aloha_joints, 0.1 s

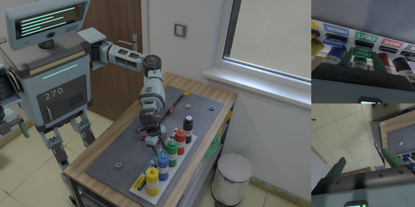R joints 125 68 -80 117 -73 108 -137, 375 -333 358, 9 1 -100, -17 99 0, 110. L joints 98 30 -101 81 68 -69 73, 600 195 69, 31 9 -95, -26 96 0, 53. Torso joints 490. Base. Camera 1141 -373 1025, -55 54 -64, 70 72 0
[1.711, 0.523, -1.759, 1.414, 1.188, -1.206, 1.275, 0.48, 2.182, 1.179, -1.397, 2.047, -1.266, 1.884, -2.385, 1.00, 0.490, 0.000, 0.000, 0.000]

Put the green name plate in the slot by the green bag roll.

[1.705, 0.520, -1.764, 1.414, 1.173, -1.202, 1.285, 0.45, 2.182, 1.179, -1.397, 2.047, -1.266, 1.885, -2.385, 1.00, 0.490, 0.000, 0.000, 0.000]
